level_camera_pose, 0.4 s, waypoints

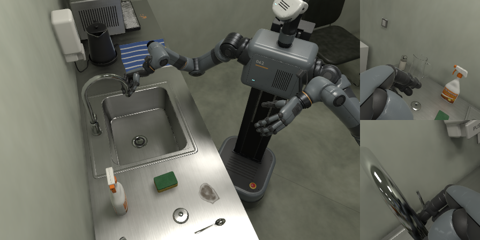R -236 951 947, -28 56 -78, -88 17 44, 4, tips 17 31 123, 25 58 125, 6 45 64, -13 42 57. L 311 806 684, -76 59 27, 34 2 94, 96, tips 17 13 122, 29 -106 124, 6 -107 125, -18 -107 121. Camera 2092, 1 77 63, 100 -1 0
R441738487472556422412517544004t500500500i500500500m500500500r500500500 L578702421424559527534502594096t500500500i500500500m500500500r500500500

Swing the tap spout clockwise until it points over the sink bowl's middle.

R442737487472556422412517544004t500501500i500502500 L578701421424559527534502594096
